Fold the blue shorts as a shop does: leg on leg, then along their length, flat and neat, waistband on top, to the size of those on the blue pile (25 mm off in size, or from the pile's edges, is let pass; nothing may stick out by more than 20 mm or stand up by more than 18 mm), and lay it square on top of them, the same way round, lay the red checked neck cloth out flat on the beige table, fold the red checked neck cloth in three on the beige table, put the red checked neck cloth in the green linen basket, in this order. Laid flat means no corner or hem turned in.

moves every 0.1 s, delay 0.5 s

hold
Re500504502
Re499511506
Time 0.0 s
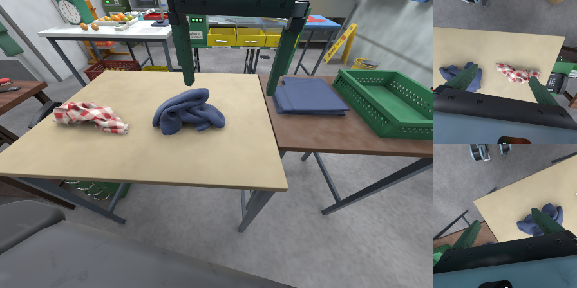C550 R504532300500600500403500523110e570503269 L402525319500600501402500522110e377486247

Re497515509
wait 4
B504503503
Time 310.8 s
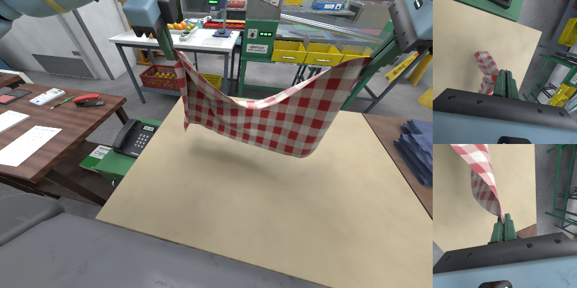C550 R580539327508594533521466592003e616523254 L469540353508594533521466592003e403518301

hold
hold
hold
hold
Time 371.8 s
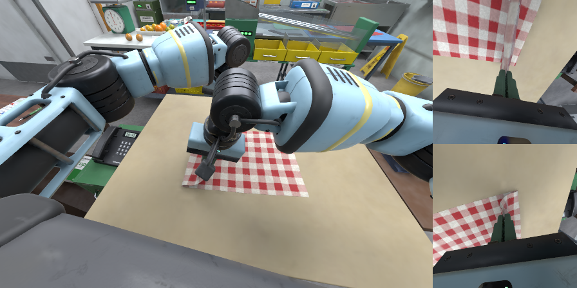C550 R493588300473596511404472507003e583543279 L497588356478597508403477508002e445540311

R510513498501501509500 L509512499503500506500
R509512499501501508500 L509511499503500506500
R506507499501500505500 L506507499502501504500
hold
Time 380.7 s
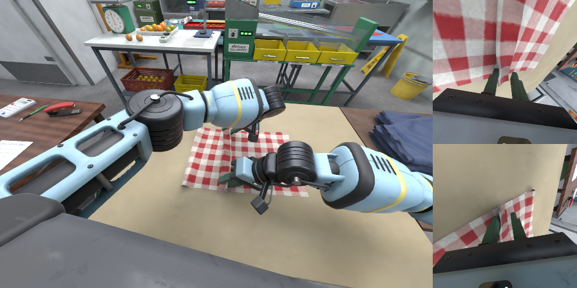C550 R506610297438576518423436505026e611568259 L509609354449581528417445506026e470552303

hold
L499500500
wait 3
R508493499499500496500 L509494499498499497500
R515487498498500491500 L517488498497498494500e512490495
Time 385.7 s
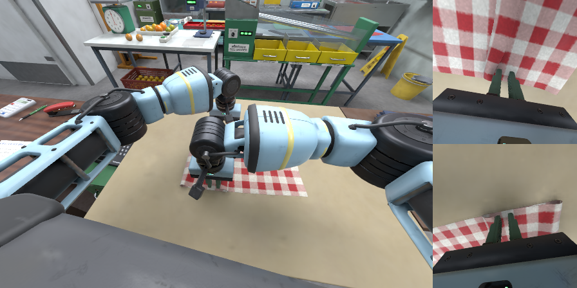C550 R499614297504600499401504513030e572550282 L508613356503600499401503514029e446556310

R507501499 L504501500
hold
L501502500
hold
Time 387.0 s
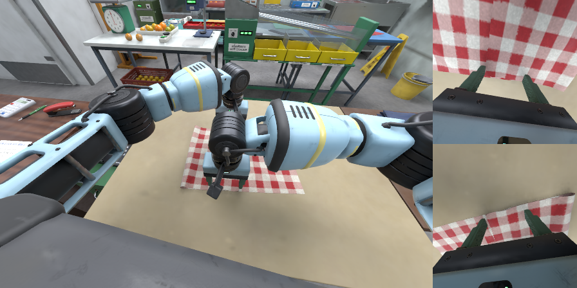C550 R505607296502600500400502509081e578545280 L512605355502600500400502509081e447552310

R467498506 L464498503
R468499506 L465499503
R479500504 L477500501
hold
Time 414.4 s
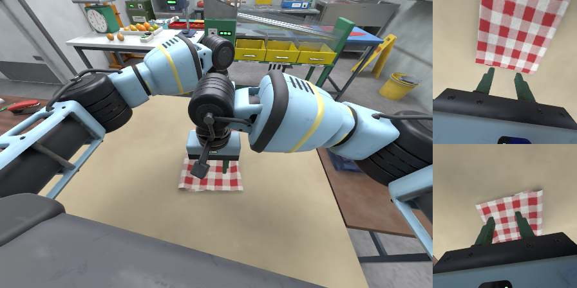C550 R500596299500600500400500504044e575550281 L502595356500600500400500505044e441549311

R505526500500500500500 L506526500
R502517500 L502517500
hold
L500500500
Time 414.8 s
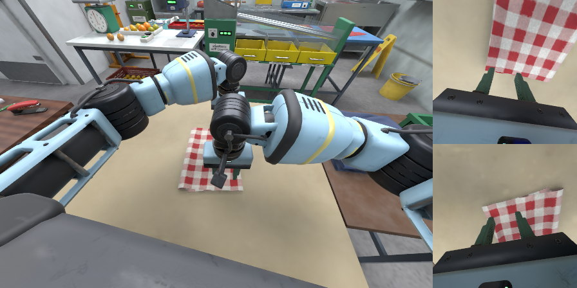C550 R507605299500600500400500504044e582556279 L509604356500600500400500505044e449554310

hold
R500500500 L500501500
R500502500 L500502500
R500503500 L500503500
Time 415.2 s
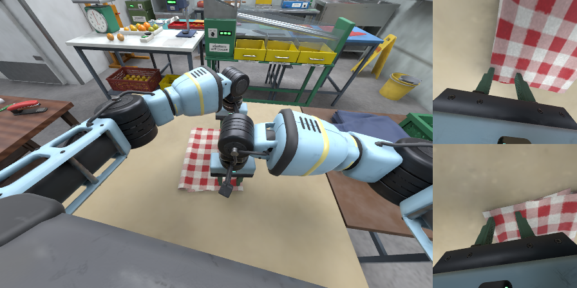C550 R510614298500600500400500503044e584559277 L512613356500600500400500505044e451557309

R500504500 L500504500
R500504500 L500505500
R500504500 L500505500
hold
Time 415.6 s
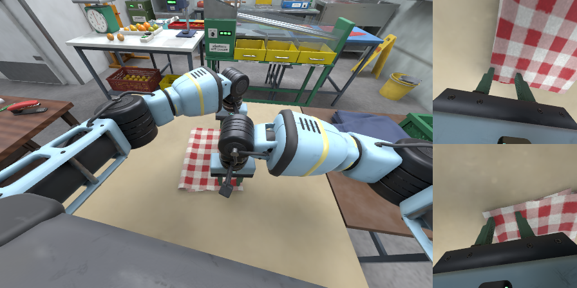C550 R510614298500600500400500504044e584560277 L512613356500600500400500505044e451557309

R500504500
hold
hold
R500504500500500500492 L499505500500500500492
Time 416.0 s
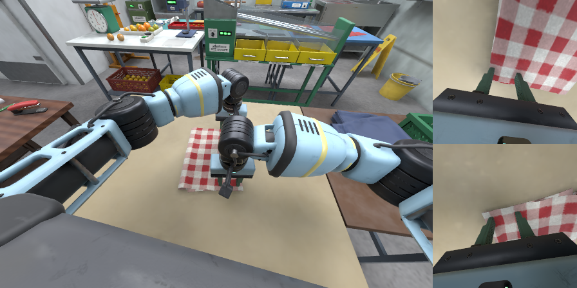C550 R510615299500600500400500504044e584560278 L512614356500600500400500504044e451558309

hold
R500503500500500500492 L500504500500500501492
L500504500499500501492
R501504500500500500492 L499504500499500500492
R500503500 L499504500500500500492
R500503500499500500492 L499505500500500500492
L499504501499500501492
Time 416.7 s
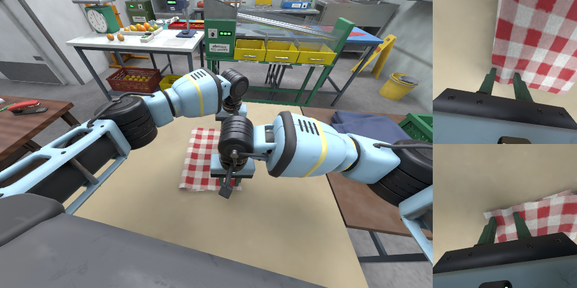C550 R510615299500600501400500504032e584560278 L512614356501600501400500505034e451558309

R500504500500500500492 L499504501499500501492
L499504500500500500493
R500503500500500500496
L498505501500500500497
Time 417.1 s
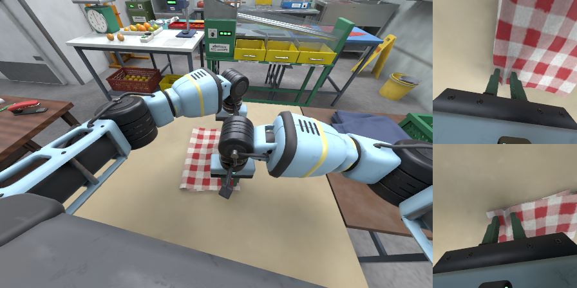C550 R510614299500600501400500504019e584560278 L512614356500600501400500505019e451558309

R501504500500500500497
L499504501499499501497
hold
R501503500499500499500
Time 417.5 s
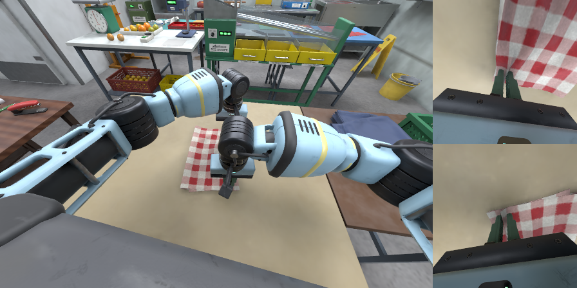C550 R510615299500600501400500503004e584560278 L512613356500600501400500505007e450558309

hold
hold
R501504500
hold
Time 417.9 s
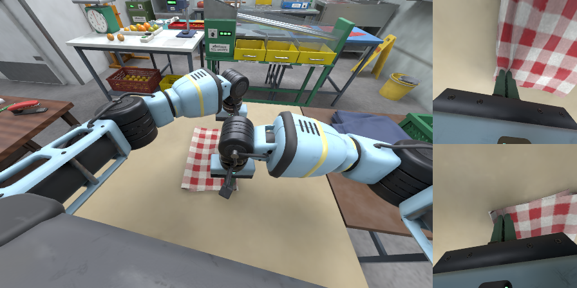C550 R510615299499600501400499503002e584560278 L512614356500600500400500504002e451558309

hold
hold
R501503500
hold
L498505500
R500504501
L499504501
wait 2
R501503500
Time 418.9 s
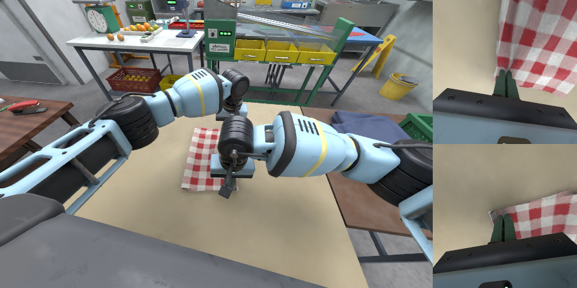C550 R510615299500600500400500503002e583560278 L512614356500600500400500504002e451558309

hold
hold
hold
R501504500500500500540 L499504501500500500540
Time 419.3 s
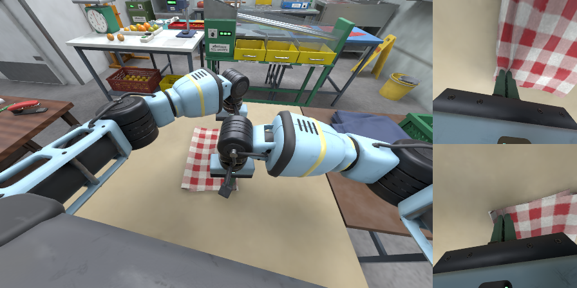C550 R510614299500600500400500503002e583560278 L512614356500600500400500504002e451558309

R501503500500500500540 L499504501500500500540
R501503500500500500540 L499504500500500500535
R500503501500500500528
hold
R501503500
hold
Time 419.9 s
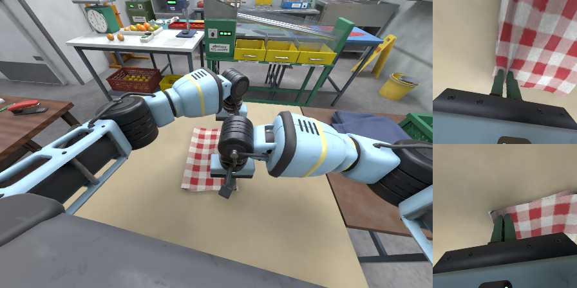C550 R510615299500600501400500503016e584560278 L512614356500600500400500504023e451558309

hold
hold
hold
R501504500
hold
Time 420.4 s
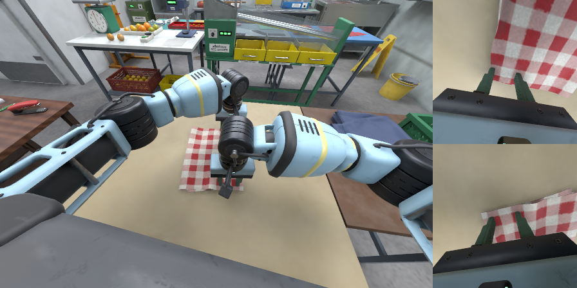C550 R510614299500600501400500503043e584560278 L512614356500600501400500504043e451558309

R501503500
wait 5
R500489500499501499500 L499490500499500501500
R499476500 L497477500
R494471501 L494470501
R489475500499500499500 L489474501
R481478500 L482478501499500499500
R475480501 L475480501
R469484501500500499500 L468483501500500499500
R466487501 L467486501e466495502
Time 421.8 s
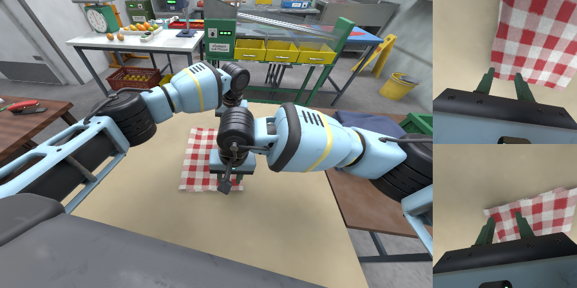C550 R508607299500600500400500504044e582556278 L510606356500600500400500504044e449554310

R477493500 L478493500e479496501
R492498500 L492498500e492497500
hold
hold
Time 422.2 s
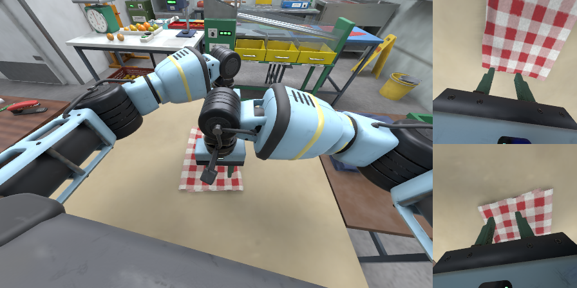C550 R498598299502600499400502504044e572551282 L500597356501600500400501504044e438552311

R487504501500500500526 L485504501500499499526
R474509501 L470509501
R470514501500499499500 L465514502499500499500
R475516501 L472517501499500499500
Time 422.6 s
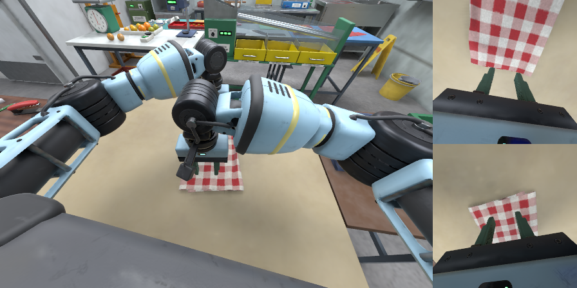C550 R493596299502600499400502504044e566549283 L495595356501600500400501504044e433550311

R482519500 L479520501500500499500
R486522500 L482523500
R490526500 L487526500
R493528500 L492528500
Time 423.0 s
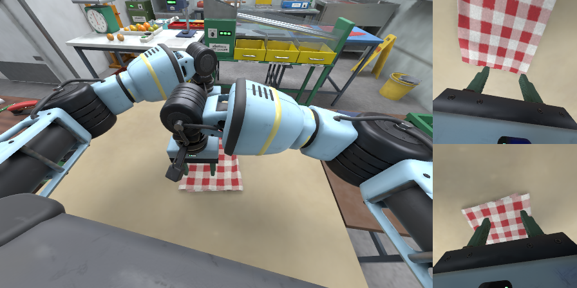C550 R484600300503600499400503504070e558551283 L485598357502600499400502504070e424553311

R497519500 L496519500
hold
hold
hold
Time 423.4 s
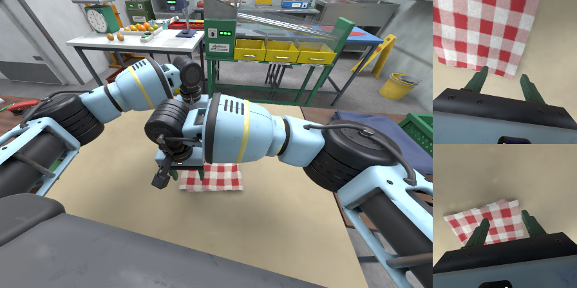C550 R478609300503600499400503504070e551555282 L477608357503600500400503504070e417559309

R500500500500500499500
R500501500 L500502500
R500503500 L500503500
R501504500 L500504500
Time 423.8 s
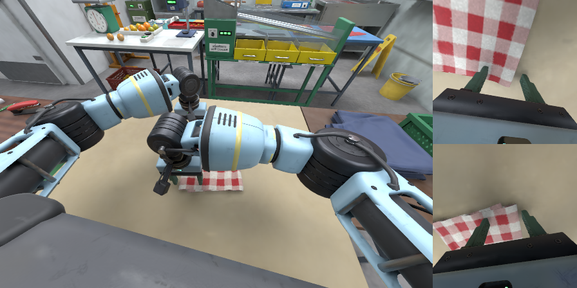C550 R477614300503600499400503504070e550558282 L476613357503600499400503504070e416561308

R501503500 L501504500
R500503500 L501505500
R500503500 L500505500
R500503500
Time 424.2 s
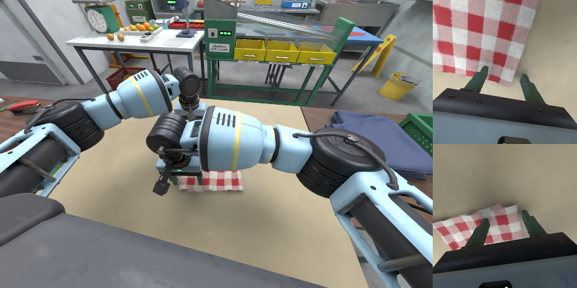C550 R477614300504600499400504504070e550558282 L476613357503600499400503504070e416561308

hold
hold
hold
hold
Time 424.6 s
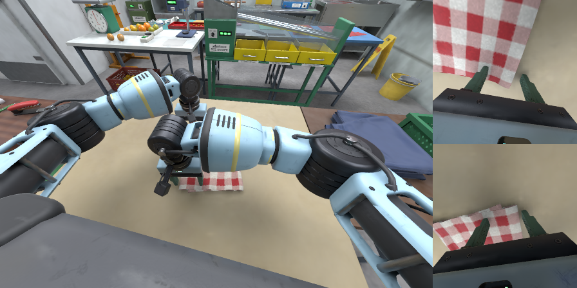C550 R477615300504600500400504504070e550558282 L476614357504600500400504504069e416562308

R501503500500501501466 L501504500499500500467
R503502501500501500500 L503503500
R504502500 L505503499499500500500
R504502500 L504503499499500500500
R504503500499500500500 L503503500
R505503500499500499500 L504504500500500500497
R507503500 L505504500500500499500
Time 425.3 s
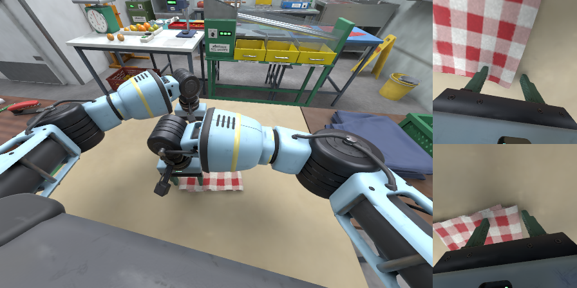C550 R478615300504600500400504504058e550558282 L477614357505600499400505504063e416562308

R507503501500500499500 L505504499
R505503501 L504504499
L503504500499500500500
L501504500
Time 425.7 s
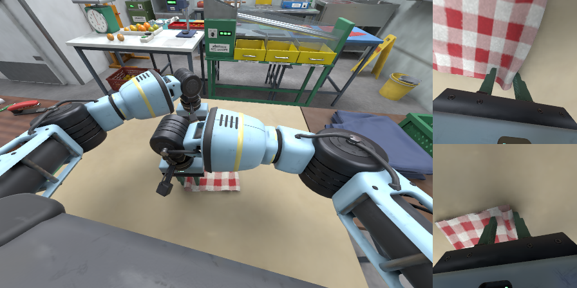C550 R479615300505600499400505504036e551558282 L479614357506600499400506504034e417562308

L500504500500500500503
hold
hold
L500504499499500501497
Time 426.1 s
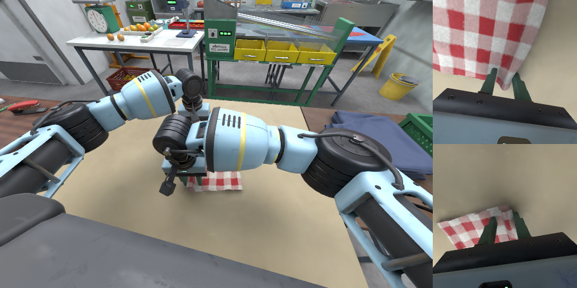C550 R481615300506600499400506504036e552558282 L480614357507600499400507504034e418562308

hold
L500504500499500501490
hold
L499504500500500501509
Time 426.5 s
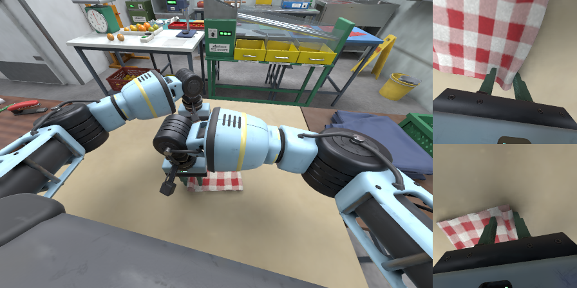C550 R481615300506600499400506504036e552558282 L481614357508600499400508504037e418562308

hold
hold
hold
hold
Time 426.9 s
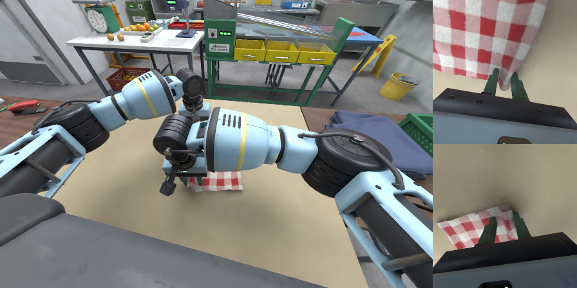C550 R481615300506600499400506504036e552558282 L481614357507600498400507504026e418562309

R502502500500500499492 L501504500499500500492
R504502500500500498500 L503504499499501499500
R505502500500500497492 L505504499499501498492
R506502500 L505504499499500498492
R506503500500500498492 L505504499500500498492
